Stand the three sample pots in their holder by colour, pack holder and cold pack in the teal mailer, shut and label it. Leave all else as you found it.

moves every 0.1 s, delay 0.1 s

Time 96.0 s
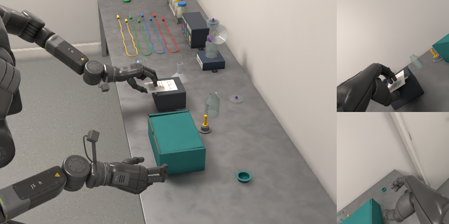C534 R489709494550538578585500447060t515510625i524584626m506584625r490540566l478539559e388681417 L484731632565575515427567483023t515472624i524434625m507434625r490460566l479461560e371680655

L497498500t500496500i500506500m500504500
L497498500t500496500m500504500
L497497500i500504500m500504500
L498498500t500496500i500504500m500504500
L498498500t500496500i500504500m500504500
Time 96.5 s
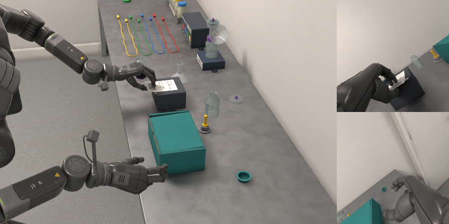C534 R489709494550538578585500447060t515510625i524584626m506584625r490540566l478539559e388681418 L482730632565575515427567483010t515466624i524441625m507440625r490460566l479461560e370680656

L498498500t500496500i500504500m500504500
L498497500t500496500i500504500m500505500
L499497500t500496500i500504500m500505500
Lt500496500i500505500m500505500
Lt500495500i500499500m499500500
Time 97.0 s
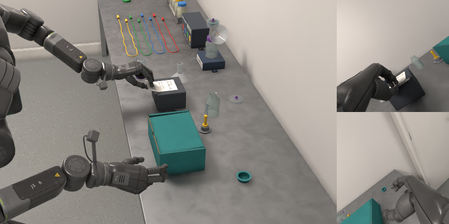C534 R489709494550538578585500447060t515510625i524584626m506584625r490540566l478539559e388681418 L481729632565575515427567483001t515462625i524446626m507446626r490460566l479461560e369679656

Lt500496499i499502499m499502499
Lt501490496i498505498m499505497r500500498l500500498
Lt502485493i498510496m499510495r500500497
L500500501t502485494l501500497
L500499501r500500497
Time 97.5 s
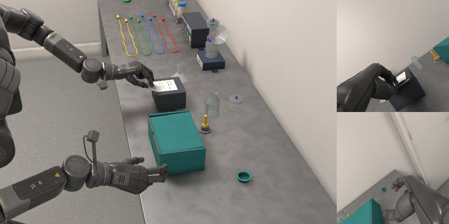C534 R489709494550538578585500447060t515510625i524584626m506584625r490540566l478539559e388681418 L482728632565574515427567483000t515459624i524446625m506446625r490460564l479461557e369679656

L501496501501499500500r500500497l501499497
L503492501t501486495
L505486502r500500497l500500498
L506479502t501487495r500500497l500500498
L509473503
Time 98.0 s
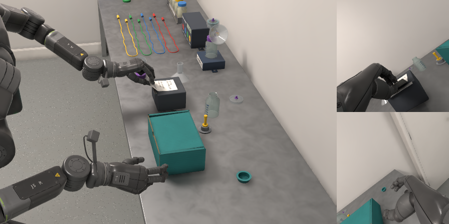C534 R489709494550538578585500447060t515510625i524584626m506584625r490540566l478539559e388681418 L483724632565574516428567483000t515458624i524447625m506447625r491460560l479460554e370677657

L511467504r499499497l500499498e507482508
L512463502e509480508
L513462500e509480507
L512468491500500499500r500499499l500499499e512488502
L512476477500500498500e517497496
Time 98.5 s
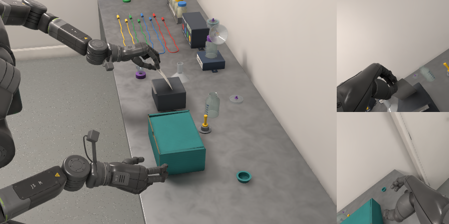C534 R489709494550538578585499447060t515510625i524584626m506584625r490540566l478539559e388681418 L489706632565574516428567483000t515458623i524447625m505447625r490459557l479459552e374669660

L510486461500500497500e523508488
L510491450501500495500r500498499e528516481
L509496443501499495500e531520475
L509499442501499495500e532522470
L509498444501499495500e532521467
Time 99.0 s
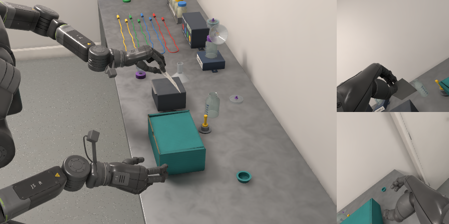C534 R489709494550538578585500447060t515510625i524584626m506584625r490540566l478539559e388681418 L494702607570569518433573483000t515458623i524447625m505447625r490457556l478458551e388676651

L509500446502500495500e530520466
L508501449501500496500e527518465
L508502451501500496500e525516464
L507504453501499496500e523515462
L508505452501499496500e522514460
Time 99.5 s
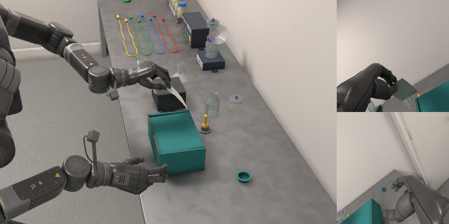C534 R489709494550538578585500447060t515510625i524584626m506584625r490540566l478539559e388681418 L499703581575563520439578485000t515458623i524447625m505447625r490457556l478458551e402685633

L508504453501499496500e519512459
L507505454501500496500t500488495i497509497e517511458
L506504460501500496500e513508463
L504503471e510505472
L502501484500500499500
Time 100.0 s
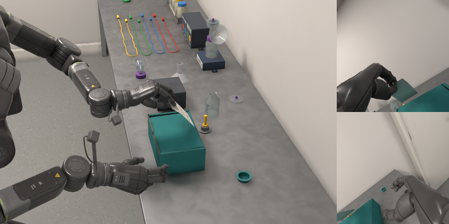C534 R489709494550538578585500447060t515510625i524584626m506584625r490540566l478539559e388681418 L502705559579558522444582486000t515458623i523448625m505448625r490457556l478458551e410690614

L501500494
hold
hold
hold
L497505500499500499500
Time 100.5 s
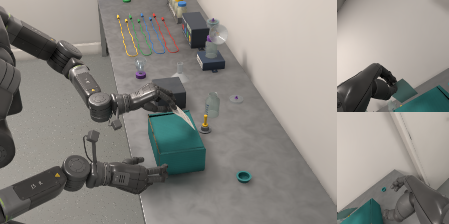C534 R489709494550538578585500447060t515510625i524584626m506584625r490540566l478539559e388681418 L503705558579558522444582486000t514458623i523448625m505448625r490457556l478458551e410690612

L494511500
L491517499
L491518500
L491519499499501502500
L492519499499500503500
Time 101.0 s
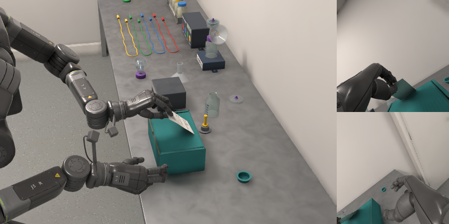C534 R489709494550538578585500447060t515510625i524584626m506584625r490540566l478539559e388681418 L499713557579558521444582485000t514458623i523448625m505448625r490457556l478458551e407694611

L492518499498500505500e497504498
L493518499498500507500t500491496i499506497m500506497
L494516500498500508500t500497499i500502499m500502499
L496514500498500510500t500501500i500499500m500499500
L500506501497500512500t500501500i500498500m500498500
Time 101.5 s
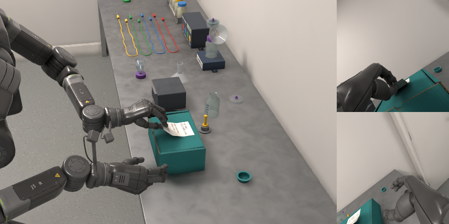C534 R489709494550537578585500447060t515510625i524584626m506584625r490540566l478539559e388681418 L495722556572567519435574483000t514459624i523447625m506447625r490457556l478458551e405696611

L505499503496500515500i500499500m500499500
L508495504495500518500t500501500i500499500m500499500e510489502
L510496504495500519500t500504500i500496500m500496500e513486501
L510496503495500520500t500513500i500489500m500490500r500502504l500501501
L510498503495500520500t500507500i500496500m500497500r500501504l501503503
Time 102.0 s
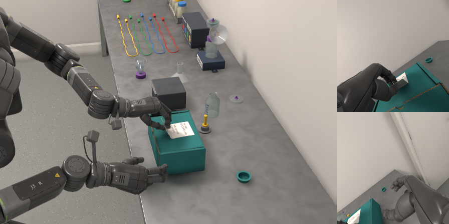C534 R489709494550538578585500447060t515510625i524584626m506584625r490540566l478539559e388681418 L498722557548587513416550478006t515464623i523442625m506442625r490457556l478459551e409691611

L511498504494500520500t500512500i501494500m500494500r500501503l501502505
L511501504495500520500t500514500i501492500m501491500r500501506l500500504
L511503504495501520500t501522500i501485500m501485500l500500503e518481494
L511505504495501520500t500511501i500496500m501496500e521474496
L511505505495500518500t501510500i500496500m500496500r500500502l500500502e521471496
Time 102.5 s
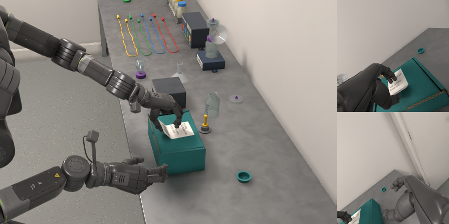C534 R489709494550537578585500447060t515510625i524584626m506584625r490540566l478539559e388681418 L502723557516599504404516475044t515487624i524428625m507428625r490459564l478461557e417683609

L509504503495500517500t500508500i500494500m500493500r500500502l500500502e518473494
L505503502496500513500t501514499i500486500m500486500e513480494
L503501501497500508500t501518498i500483500m500483500e509486495
Ll501500501
L500499501499500501500
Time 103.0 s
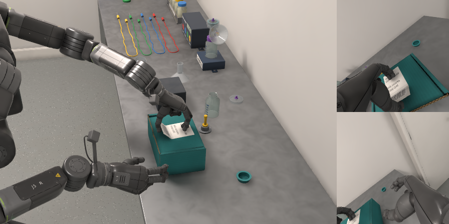C534 R490709494550538578585500447060t515510625i524584626m506584625r490540566l478539559e388681418 L504724558496600499403496475077t516504622i524413625m507413625r490459566l478461559e423674607

Lt501503500
Lt499493502
Lt499489503i500504500m500503500r500500499
Lt499482503i500507501m500507500r500500497l500500498
L500500501t500478501i499510500m500510499
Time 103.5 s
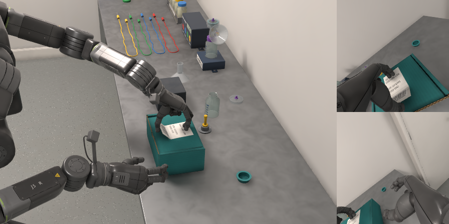C534 R489709494550537578585500447060t515510625i524584626m506584625r490540566l478539559e388681418 L504724558496600498403496475070t515499624i524414625m506414625r490459565l479461559e423674607

Lt500497500i500496500m500496500r500500501l500500501
L500501501501500501500t500511499i500487499m500487500
L500502501501500503500t500524498i500481500m500481501
L497503500t500524496i500487500m500485500
L495504501t500511498i500491500m500488500
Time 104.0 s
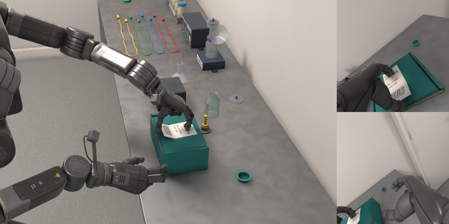C534 R489709494550537578585500447060t515510625i524584626m506584625r490540566l478539559e388681418 L504724558494600499403494475091t515509624i523401626m506405625r490459566l479461560e424673606

L494504501t500501500i500496499m500488500
L494503501t500496502i500498500m500489500
L493503501500499501500m500491500
L491503500
L487503499
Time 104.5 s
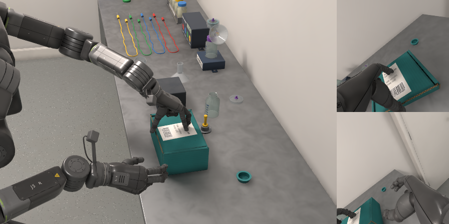C534 R489709494550537578585500447060t515510625i524584626m506584625r490540566l478539559e388681418 L500724557495600500404495474096t515509624i523398626m507393625r490459566l479461560e423675608

L483503498499500501500
L479502497m500504501
L477502496m500506502
L477502495m500508502
L478502496m500509502
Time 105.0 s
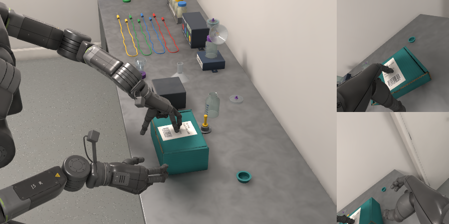C534 R489709494550537578585500447060t515510625i524584626m506584625r490540566l478539559e388681418 L491725555495600499404495474096t515509624i523398626m506391625r490459566l479461560e420678611

L478502496m500509501
L478502496m500508501
L479502496m500507500
L481502496
L487502498500500501500
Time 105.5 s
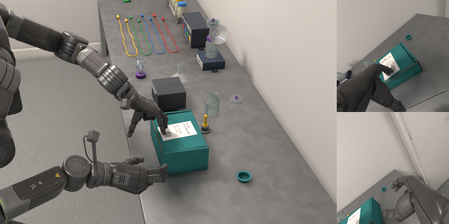C534 R489709494550538578585500447060t515510625i524584626m506584625r490540566l478539559e388681418 L481725552495600499404495474095t515508624i523398626m506400625r490459566l479461560e417681613

hold
L498501501m499500500
Lm499499501
hold
L500499501m500499501
L500492502m500499500
L499483504t500503499i500497499m500494500
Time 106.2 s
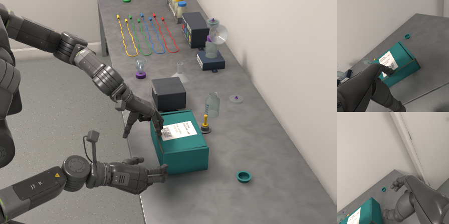C534 R489709494550537578585500447060t515510625i524584626m506584625r490540566l478539559e388681418 L479725551495600499404495474095t515508624i523398626m506400626r490459566l479461560e416682613

L496476512t500504499i500496499
L492475522
L487476535e491490532
L483478545e485490540
L481479550e480490543
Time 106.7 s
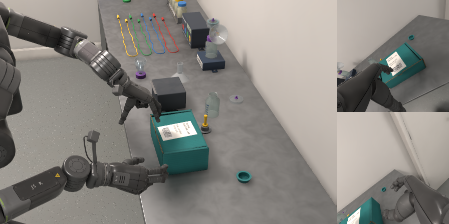C534 R489709494550537578585500447060t515510625i524584626m506584625r490540566l478539559e388681418 L476714562495600499404495474096t515512623i524394624m506394626r490459566l479461560e413677626

L481480550e476490541
L482480547
L484482542
L488487532
L492491521
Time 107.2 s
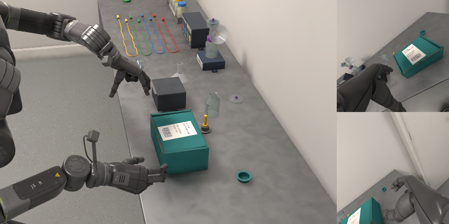C534 R489709494550538578585500447060t515510625i524584626m506584625r490540566l478539559e388681418 L467704585495600499404495474096t515512623i524394624m506394626r490459566l479461560e401673644

L496495510
hold
hold
hold
hold
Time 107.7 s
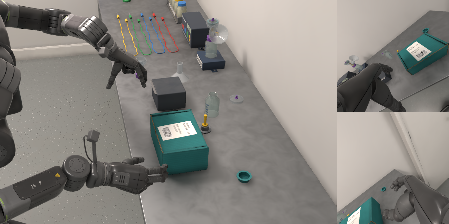C534 R489709494550537578585500447060t515510625i524584626m506584625r490540566l478539559e388681418 L465703588494600499404494474096t515512623i524394624m506394626r490459566l479461560e399672645

L500500502
hold
hold
L500500501
hold
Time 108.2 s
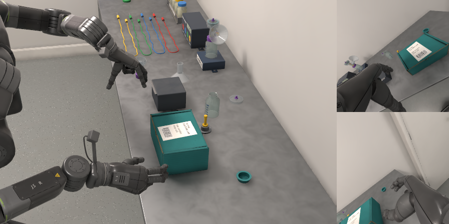C534 R489709494550538578585500447060t515510625i524584626m506584625r490540566l478539559e388681418 L465703588494600499404494474096t515512623i524394624m506394626r490459566l479461560e399672645

hold
hold
hold
hold
hold
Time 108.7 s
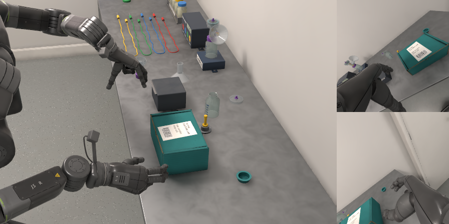C534 R489709494550538578585500447060t515510625i524584626m506584625r490540566l478539559e388681418 L465703588494600499404494474096t515512623i524394624m506394626r490459566l479461560e399672645

done
